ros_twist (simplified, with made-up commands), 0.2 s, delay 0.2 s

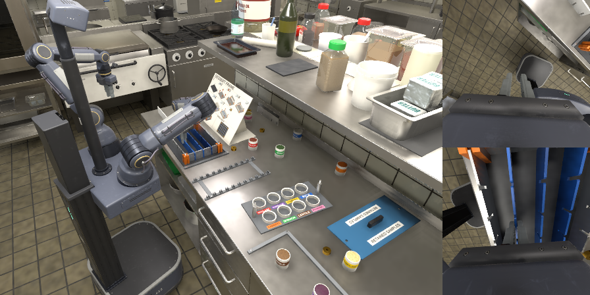R 436 -19 51, 0 0 -100, 97 -25 0, 5. L 260 400 250, 0 0 -100, 30 -96 1, 18. Base. Camera -381 -1156 1009, 57 58 -59, 71 -70 0

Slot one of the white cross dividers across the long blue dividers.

right_twist: {linear: {x: -0.002, y: 0.002, z: 0.026}, angular: {x: 0.00, y: 0.00, z: 0.00}}
right_gripper: {position: 0.018}
left_twist: {linear: {x: 0.016, y: -0.007, z: -0.009}, angular: {x: 0.00, y: 0.00, z: 0.04}}
left_gripper: {position: 0.018}
cmd_vel: {linear: {x: 0.000, y: 0.000}, angular: {z: 0.00}}
